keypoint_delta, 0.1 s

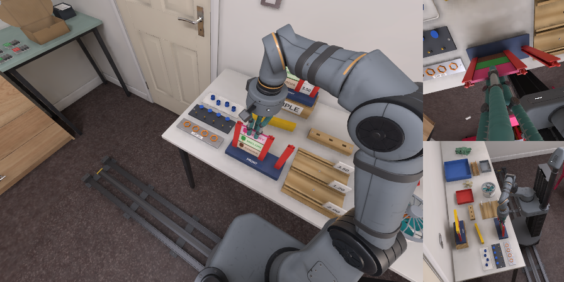R 150 502 362, 1 100 0, 100 -1 -4, 16. Base. Camera 670, 0 84 54, 100 0 0

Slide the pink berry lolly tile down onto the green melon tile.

R500500500489500501511500500 B500500500
